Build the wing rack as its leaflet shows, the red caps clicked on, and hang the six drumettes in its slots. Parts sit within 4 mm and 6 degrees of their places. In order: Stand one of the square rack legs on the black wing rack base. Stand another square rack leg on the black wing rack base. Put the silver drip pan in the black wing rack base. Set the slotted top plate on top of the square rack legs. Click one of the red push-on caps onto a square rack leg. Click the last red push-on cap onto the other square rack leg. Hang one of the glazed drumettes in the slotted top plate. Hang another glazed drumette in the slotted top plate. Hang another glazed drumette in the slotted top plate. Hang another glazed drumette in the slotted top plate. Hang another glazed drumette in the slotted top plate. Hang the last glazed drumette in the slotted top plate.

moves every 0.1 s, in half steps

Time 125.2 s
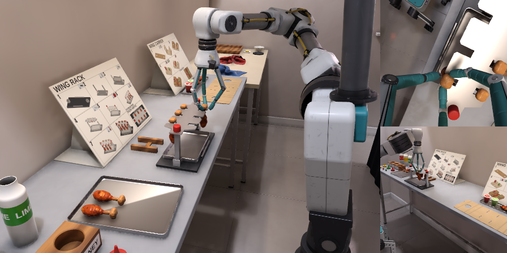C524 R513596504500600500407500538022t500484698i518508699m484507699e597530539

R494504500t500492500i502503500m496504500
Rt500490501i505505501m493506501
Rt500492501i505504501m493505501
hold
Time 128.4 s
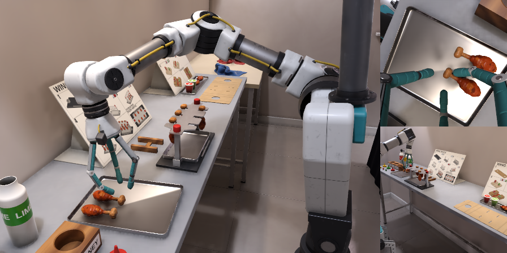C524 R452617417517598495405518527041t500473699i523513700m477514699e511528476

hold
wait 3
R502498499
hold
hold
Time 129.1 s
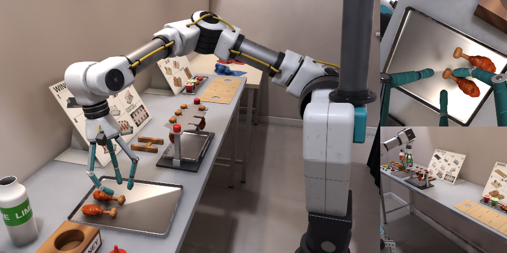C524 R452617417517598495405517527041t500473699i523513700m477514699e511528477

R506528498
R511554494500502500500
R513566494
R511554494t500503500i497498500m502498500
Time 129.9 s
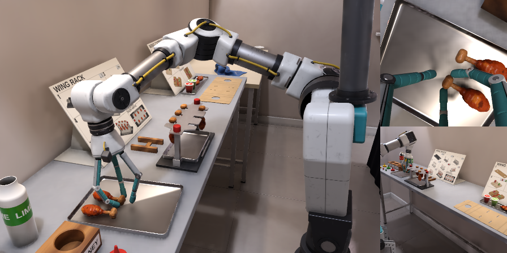C524 R454628417517598495406518528030t500479699i519510700m481511699e509533478

Rt500502499i497499499m503499499
R501496497t500501499i497499499m503498499
R496484499i497499499
R490468501e501488491
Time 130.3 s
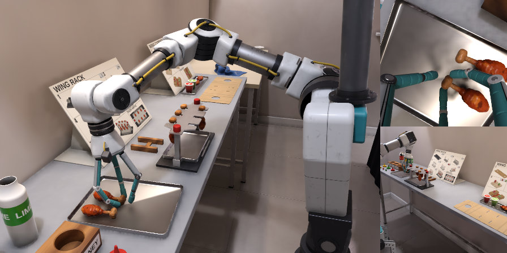C524 R454628417517598495405518528026t500482699i517509699m482509699e509533478

R475446506
R463430508
R451422510501500502500
R445418512501500504500
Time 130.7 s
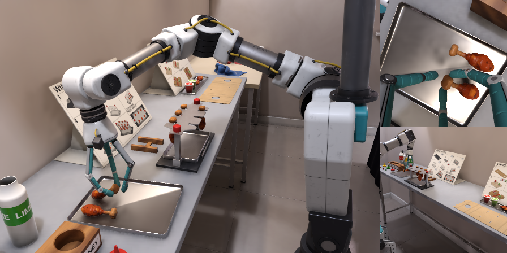C524 R448618418517598495405517528026t500482699i517509699m482509699e510530476

R453404512504500513500e509462476
R465390510508500523500
R480392504510500528500
R490410501508500525500
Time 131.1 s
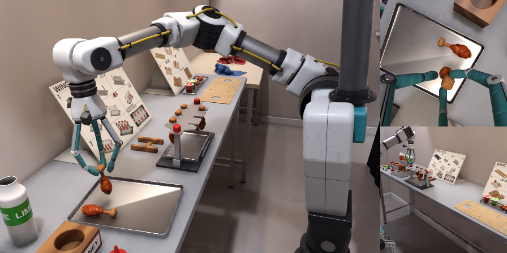C524 R441603420507600498404508528026t500482699i517509699m482509699e512523473

R494442500506500517500
hold
hold
hold
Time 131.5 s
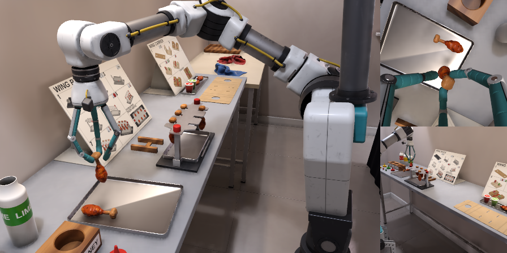C524 R440596421500600500404500528026t500482699i517509699m482509699e515518474

hold
hold
hold
hold
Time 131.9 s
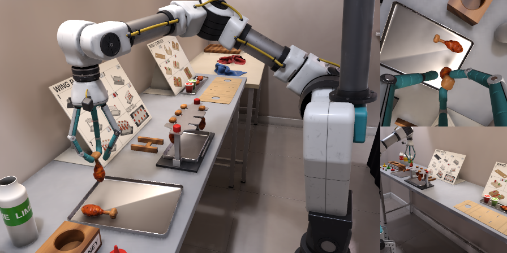C524 R440596421500600500404500528026t500482699i517509699m482509699e515518474

hold
hold
hold
hold
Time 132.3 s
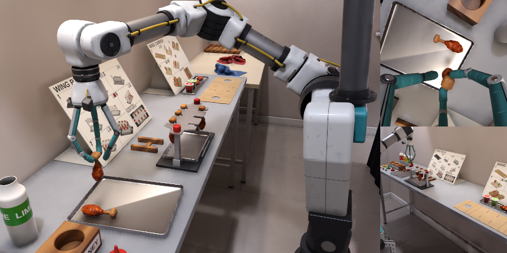C524 R440596421500600500404500528026t500482699i517509699m482509699e515518474

hold
hold
hold
hold
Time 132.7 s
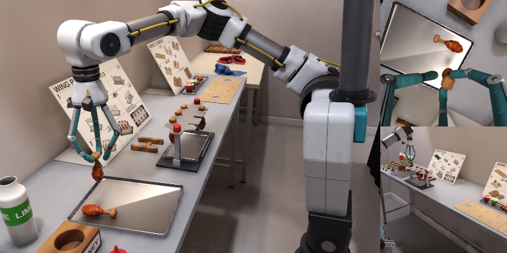C524 R440596421500600500404500528026t500482699i517509699m482509699e515518474

hold
hold
hold
hold
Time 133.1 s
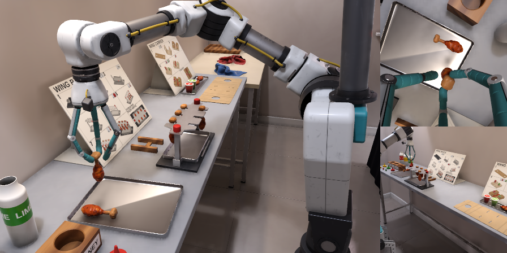C524 R440596421500600500404500528026t500482699i517509699m482509699e515518474

hold
hold
hold
hold
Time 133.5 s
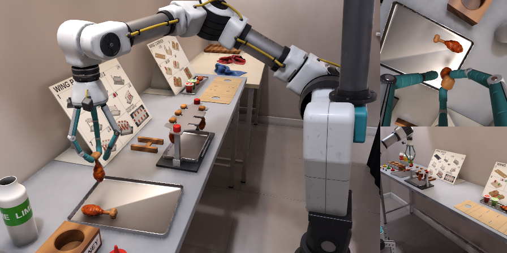C524 R440596421500600500404500528026t500482699i517509699m482509699e515518474

hold
hold
R525496504t500501500i497499499m503499499
R551496514500502500500i496498499m504499499
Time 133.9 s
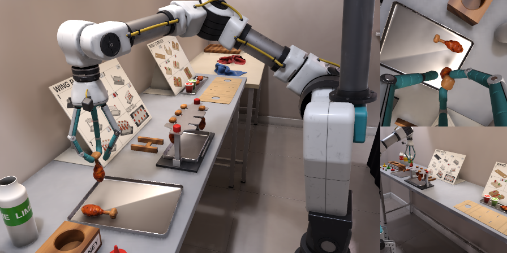C524 R440596421500600500404500528025t500482698i517509699m482509699e515518474

R592494530500504500500t500502500e552462571
R623494541500506500500t500501500m504499499e573452591
R645494548500508500500i496499499e586448598
R654494549e592454598
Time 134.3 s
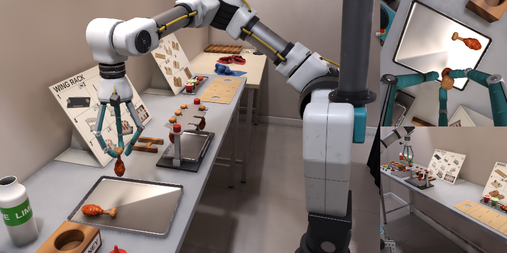C524 R456596427499600500405499531023t500484698i517508699m483509699e525510487

R655494551499508498500e598462596
R655496551e600468589
R655496551501508497500
R655496551501508497500
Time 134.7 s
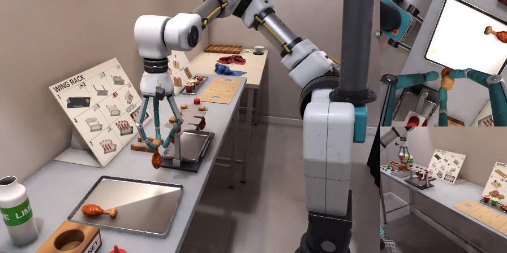C524 R481595435499600500406499534023t500484698i517508699m483509699e542504502

R648494556
R636494566499506498500
R614496586e620518586
R591496608e625534589
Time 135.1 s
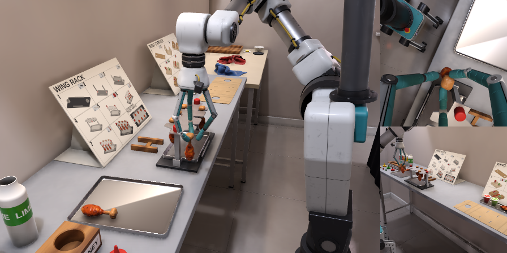C524 R503594446499600500407499537023t500484698i517508699m483509699e560503515

R569498631e627550588
R556498641e626564586
R545498641
R540498630
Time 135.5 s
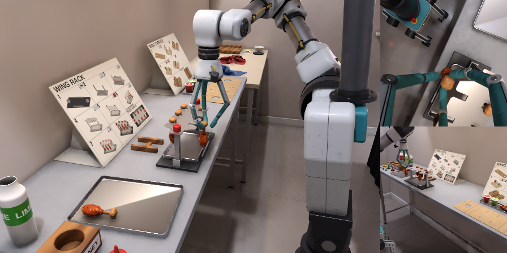C524 R513594467499600499407500538023t500484698i517508699m483509699e580512529

R531500612
R521502592
R500500568
R479500545e506514506
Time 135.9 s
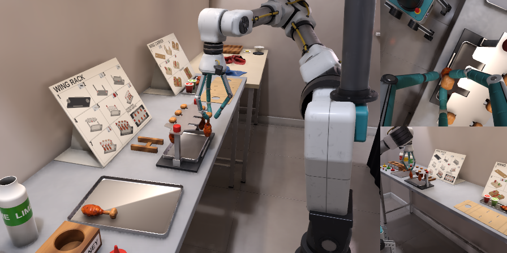C524 R517595484500600499407500538023t500484698i517508699m483509699e592521536

R463500527
R457502517
R461504509
R470508506
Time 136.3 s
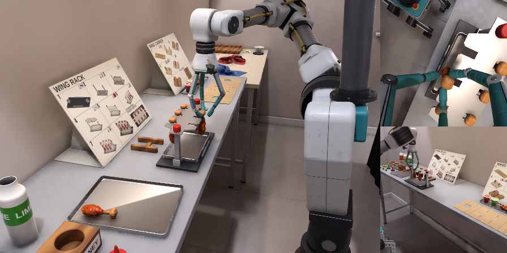C524 R511595488500600499407500538023t500484698i517508699m483509699e589521535

R482508502t500497500i498501499m502500499
Rt500493501i503503500m497503500
Rt500491501i506505501m494504501
Rt500493501i506505501m494504501
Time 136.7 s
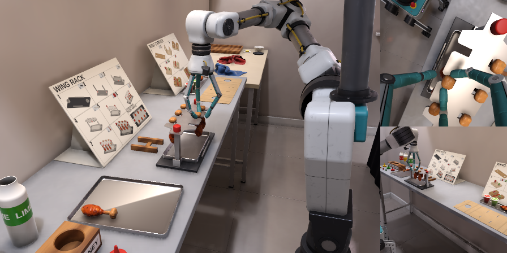C524 R508597489500600500407500538033t500477699i519511699m480511699e587521535

R501498497i504503500m497502500
Rm499501500
hold
hold
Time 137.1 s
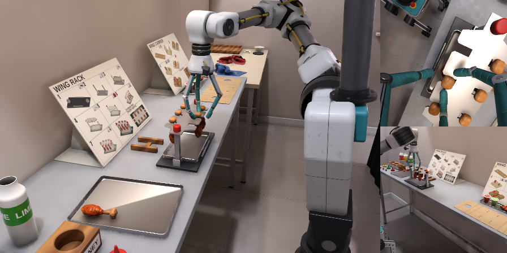C524 R508597489500600500407500538041t500473700i523514699m477513700e587521535

hold
hold
R501478497
R497460491
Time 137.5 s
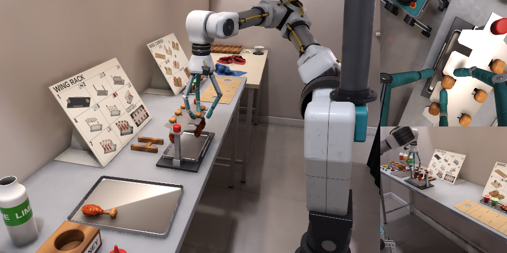C524 R508596489500600500407500538041t500473700i523514699m477513700e587521535

R473450458499498498500
R445454419499494496500e417446454
R417468380499490492500e375436435
R399484357499488492500e350442418
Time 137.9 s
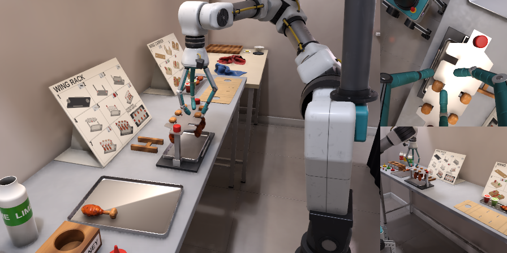C524 R502589480502600499407502536041t500473700i523514699m477513700e577514529

R394492342497488492500e340458406
R391500340497490492500e342474399
R392512342496490493500e348490395
R395526345496490493500e353506391
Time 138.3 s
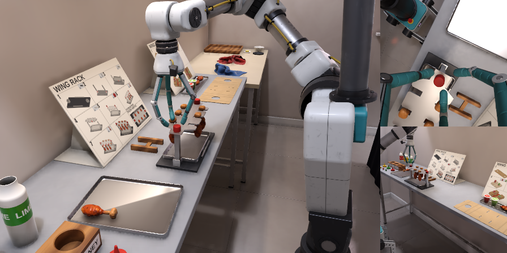C524 R485589456507600499405507530041t500473700i523514699m477513700e551507513

R399548350496488493500e359524389
R402566354496488495500e365540387
R403582357498488494500e369556382
R404588359498488494500e376570375
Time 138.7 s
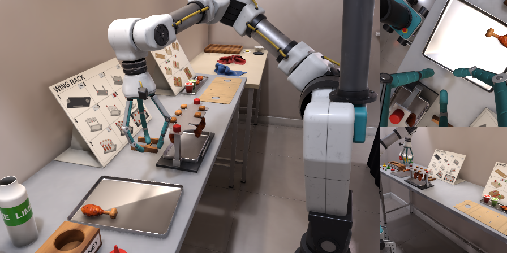C524 R469598433512599498404512523041t500473700i523514699m477513700e528512494

R404590359498488494500e384584370
R407590362498488494500e399588363
R422578381498490494500e417586374
R438562405
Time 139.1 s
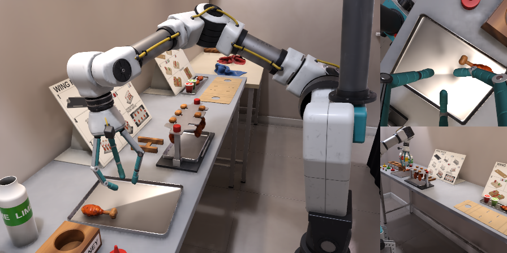C524 R454612411516599498403517517041t500473700i523514699m477513700e511525472

R463536441497496499500
R482516470
hold
hold
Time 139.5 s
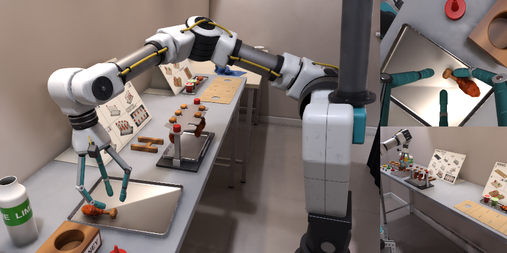C524 R449617404517598497403518515041t500473700i523514699m477513700e507530464

hold
hold
R506528498
R511554496500502500500e494518500
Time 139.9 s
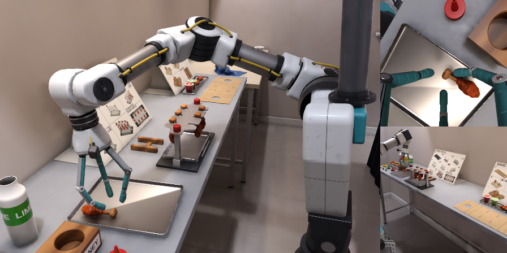C524 R449619404517598497403517515041t500473700i523514699m477513700e507531464

R513566496e493524504
R511554496t500503500i498499500m503499500
R509534497t500505500i496498500m504497500
R504518499t500505500m504497500
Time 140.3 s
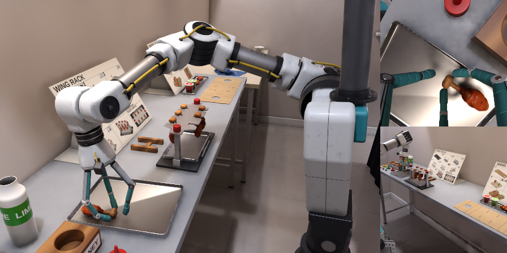C524 R451627404517598497403518516034t500477700i521512699m480512700e506534465

Rt500505500i496498500m504497500
Rt500504500i497498500m504498500
Ri497497500
R501496497t500502499i498498499m503499499
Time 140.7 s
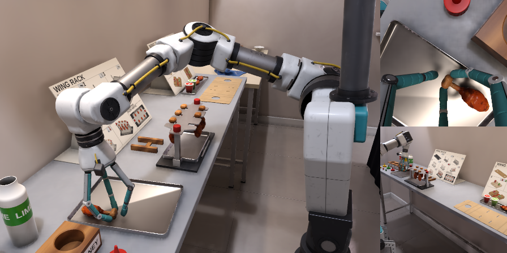C524 R451628404517598497403517516026t500482700i518510699m483509700e506534465

R497484499m503499499
R489468499
R475446502
R461430505
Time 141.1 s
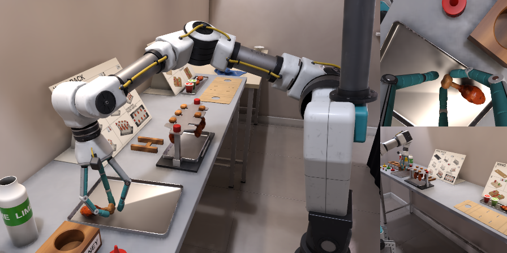C524 R449623404517598497403518516025t500483699i518509699m483509699e506533464

R448422507501500502500
R444418508502500506500
R452404508503500516500e507462472
R465392503506500523500e524440490
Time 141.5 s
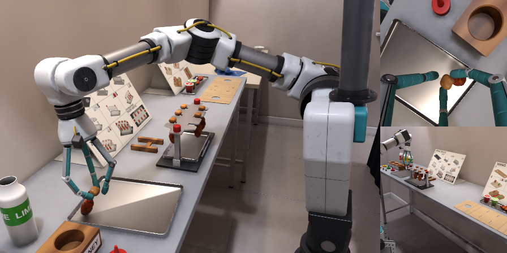C524 R440610405513599498402514516025t500483699i518509699m483509699e506531459

R480392503505500528500e529430505
R490410501505500526500e527440510
R494442500
R497470499
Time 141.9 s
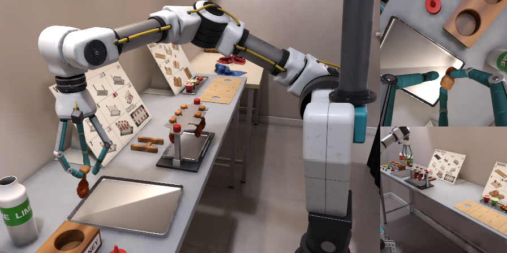C524 R437597406501600500401501516025t500483699i518509699m483509699e510521461

hold
hold
hold
hold
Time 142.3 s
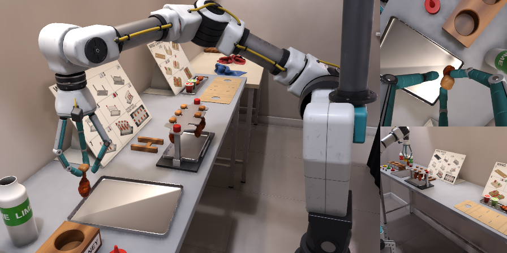C524 R437596406500600500401500516025t500483699i518509699m484509699e511520461

hold
hold
hold
hold
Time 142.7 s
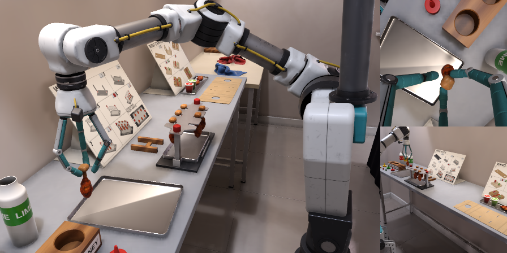C524 R437596406500600500401500516025t500483699i518509699m484509699e511520461

hold
hold
hold
hold
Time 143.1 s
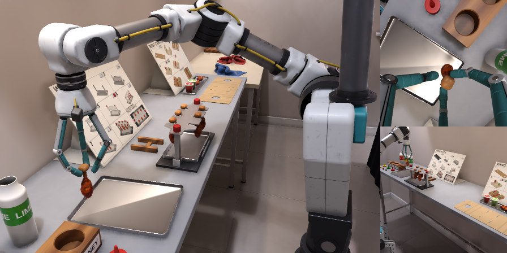C524 R437596406500600500401500516025t500483699i518509699m484509699e511520461

hold
hold
hold
hold
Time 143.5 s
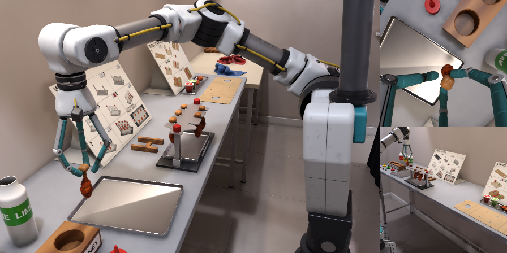C524 R437596406500600500401500516025t500483699i518509699m484509699e511520461

hold
hold
hold
hold
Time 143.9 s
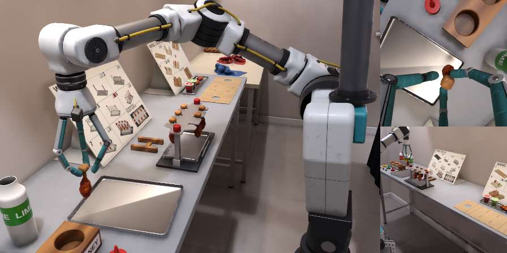C524 R437596406500600500401500516025t500483699i518509699m484509699e511520461

hold
R522498509500502500500t500501500i496499500m504499499
R546496524500504500500t500502499i496499499
R582494544501508502500t500503500i495498499m505498499
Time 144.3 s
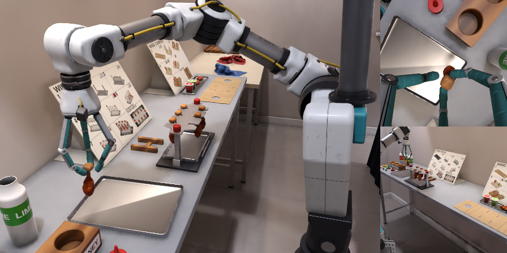C524 R440596408500600500402500517023t500485698i518509699m484509699e512519463

R611494560500510500500t500502500e561446606
R629494568500512500500
R636494572499512498500t500496501i498500500m500501500
R639496573499514498500i497501501
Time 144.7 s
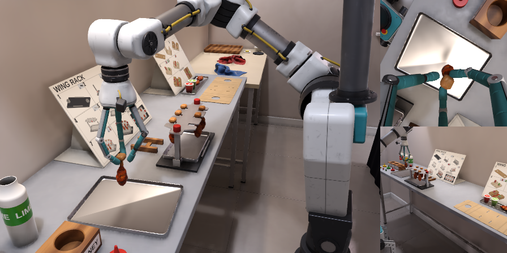C524 R459595419499600500403499523023t500484699i518509699m484508699e523510481

R639496573499514498500t500497501e591458600
R638496572501514497500i496500500m502501500
R638494572501512497500
R637494570501512497500m503501500
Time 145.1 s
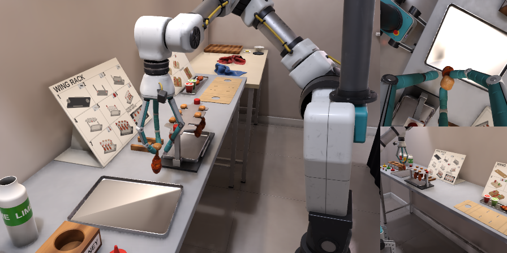C524 R481595431499600500405499531025t500482700i517510700m482510700e538503496

R634496573499512498500i496499499m504500500e610484588
R629496577500512500500
R623496583502512499500m504499499
R603496598m505499499
